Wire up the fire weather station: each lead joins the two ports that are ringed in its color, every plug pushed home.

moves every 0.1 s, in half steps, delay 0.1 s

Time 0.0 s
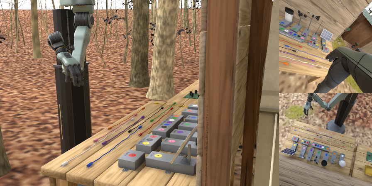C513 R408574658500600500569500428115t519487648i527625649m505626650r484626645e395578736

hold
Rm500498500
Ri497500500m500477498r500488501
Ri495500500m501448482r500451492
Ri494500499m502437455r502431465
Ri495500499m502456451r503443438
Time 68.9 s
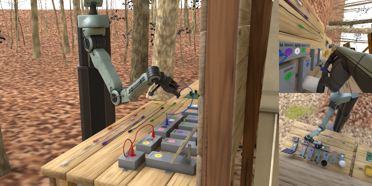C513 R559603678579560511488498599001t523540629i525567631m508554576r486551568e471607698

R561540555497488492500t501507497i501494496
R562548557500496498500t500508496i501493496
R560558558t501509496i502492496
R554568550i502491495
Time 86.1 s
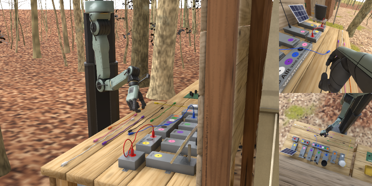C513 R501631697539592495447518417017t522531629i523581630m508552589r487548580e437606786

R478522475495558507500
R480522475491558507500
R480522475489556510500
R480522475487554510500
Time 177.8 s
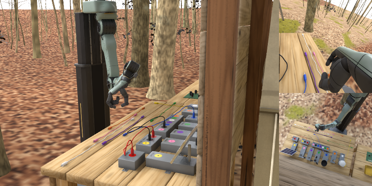C513 R470619671511596473402505480015t522532628i523581631m508552589r487548579e458601767

R557538465481538509500
R549548476481536509500
R539556488481534509500
R530562495483532507500
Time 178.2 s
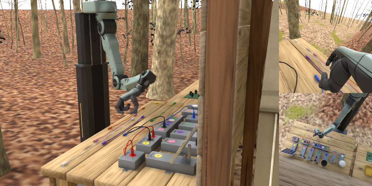C513 R481627663493591459400496509015t522532628i523581631m508552589r487548579e468596758

R522564501483530507500
R517562503485530506500
R510558502487526506500
R507552503488522504500
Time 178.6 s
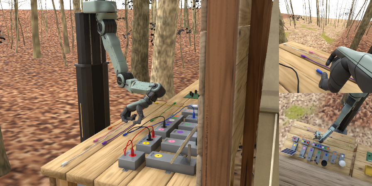C513 R485641662477584452406492532015t522532628i523581631m508552589r487548579e476591753

R503532504492514501500
R500510502498506500500
hold
hold
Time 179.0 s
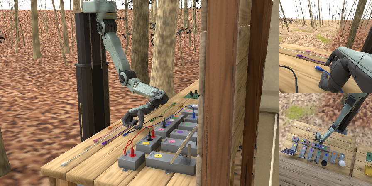C513 R485647662470581450409492541015t522532628i523581631m508552589r487548579e480587749

hold
hold
R489504492500502500500t500501500i500499500
R477510483500504500500t500504499i500496499m500500499r500500499
R470516476500506500500t500501500i500499500m499500500r500501500
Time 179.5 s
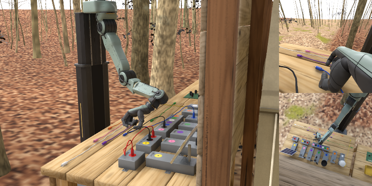C513 R484647662470582450409492541015t522532629i523580630m508552589r487548579e480587748

R468520475502508500500t501504499i501496499m500500498r500501498
R475520482t500499501i500501501m500500501r500500501
R488518490
R497514496
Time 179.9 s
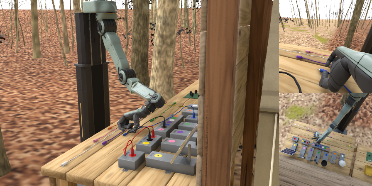C513 R478651657468582452411492545010t523535628i524577630m508552588r487549578e480584742

R499510496t500501500i500498500
R500508498t500505500i501494500
R500506500
Ri501494500
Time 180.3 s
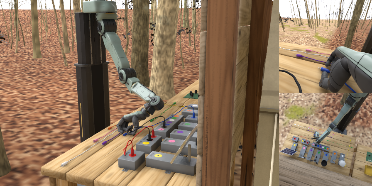C513 R477654656468582452411492545009t522536629i524576631m508552590r487548580e480582740

Ri500495500
R500500500t500501500i500495500
Rt500502500i501494500
Rt500504500i501494500
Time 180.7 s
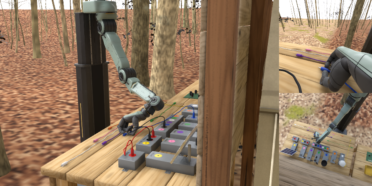C513 R477654656468582452411492545002t522539629i524569631m508552590r487548580e480582740

Rt500500499i500499499
Rt500504498i500497497m500500498r500500498
R500500500t501507496i501493495m500499496r500500496
R500492500t501511496i502490495
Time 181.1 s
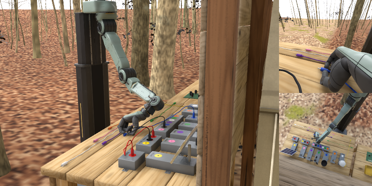C513 R477654656468582452411492545001t522540629i525567631m508552589r487548579e480582740

R500484500m500500496r500500496
R500474500t501507497i502493496m500500496r500500497
R500468500t501504498i501495497m500500496r500500497
R500478500m500500496r500501497
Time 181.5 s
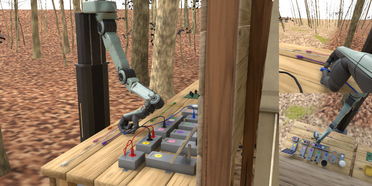C513 R477651656468582452411492545000t522541629i525567632m508552584r487548574e479584742

Rm500500496r500501497
Rm500500496r500501497
Rm500501497r500501497
R500496500
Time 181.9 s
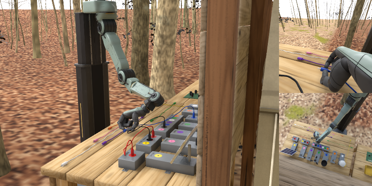C513 R477648656468582452411492545000t522540629i525567631m508552578r487550570e479584743

R500480500502490498500m500502499r500501498
R500464500505482493500
R498456502509476493500t500505498r500501499
R498454502511470492500t501506497i501493496
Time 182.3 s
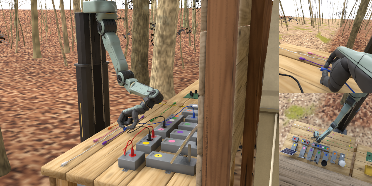C513 R477644656474584452408493539001t522540629i525567631m508554576r487551568e476588747

R500454500511466492500t501507497
R502448500511462492500t501509496i501491495
R504442501511456492500i502490495m500500499
R508436501511452494500t501510495i502490494
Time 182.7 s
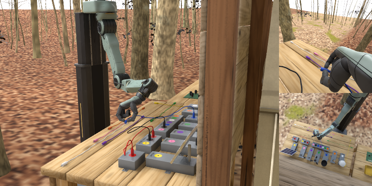C513 R478634657492589455401497514001t522541629i524567631m508554576r487551567e469594755

R512430500510446496500
R514428502510444496500
R516428501508442499500
R520428501504442501500
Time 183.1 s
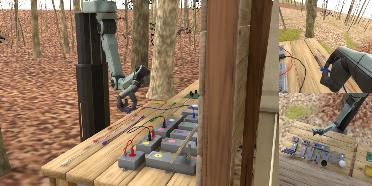C513 R482618657512592463403502474001t522541629i524567631m508554575r487551567e464598760

R523430503503442504500
R527430502501442506500
R531432503497442509500t501509496i502491495
R533434505496442511500t501510495i502490494
